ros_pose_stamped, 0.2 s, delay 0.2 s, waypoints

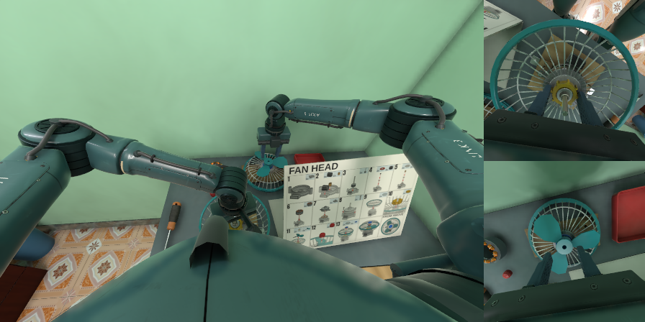R 543 -187 906, 0 -1 -100, -7 -100 1, 48. L 297 -17 881, 0 0 -100, -22 98 0, 50. Base. Head -8 48. Camera 107 -11 1371, 66 -9 -74, -14 -99 0
right_pose: {position: {x: 0.5434, y: -0.1869, z: 0.9064}, orientation: {x: 0.999, y: -0.036, z: 0.002, w: 0.003}}
right_gripper: {position: 0.0477}
left_pose: {position: {x: 0.2965, y: -0.0166, z: 0.8811}, orientation: {x: -0.111, y: 0.994, z: 0.000, w: 0.001}}
left_gripper: {position: 0.0497}
base: {forward: 0.0000, left: 0.0000, turn_left: 0.000}
head: {pan: -0.141, tilt: 0.836}

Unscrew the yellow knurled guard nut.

right_pose: {position: {x: 0.5431, y: -0.1868, z: 0.9061}, orientation: {x: 0.999, y: -0.036, z: 0.002, w: -0.001}}
left_pose: {position: {x: 0.2956, y: -0.0172, z: 0.8815}, orientation: {x: -0.557, y: 0.830, z: -0.003, w: -0.001}}
left_gripper: {position: 0.0400}
base: {forward: 0.0001, left: 0.0005, turn_left: -0.001}
